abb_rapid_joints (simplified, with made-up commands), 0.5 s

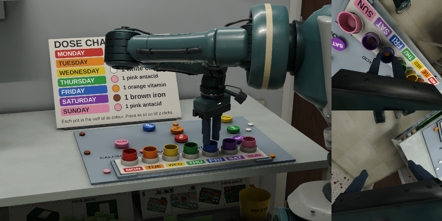R joints 95 40 -84 114 -83 96 -105, 396 -129 239, 0 0 -100, 0 100 0, 110. L joints 69 79 -91 127 -107 75 -78, 324 318 69, 0 -1 -100, -79 62 -1, 30. Torso joints 414. Base. Camera -1117 333 641, 94 7 -32, 8 -100 1
T_ROB_R: MoveAbsJ [94.6,39.8,-84.3,114.3,-83.2,96.4,-104.9], v10, fine, tool0;
T_ROB_R: g_MoveTo 110.0;
T_ROB_L: MoveAbsJ [68.7,78.7,-91.0,126.8,-106.8,74.8,-77.8], v10, fine, tool0;
T_ROB_L: g_MoveTo 30.1;
Set_torso [414.0];
Set_base [0.0,0.0,0.0];

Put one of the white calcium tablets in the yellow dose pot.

T_ROB_L: MoveAbsJ [72.9,69.6,-90.8,119.8,-103.7,78.0,-71.9], v80, fine, tool0;
Set_base [0.1,0.1,0.0];
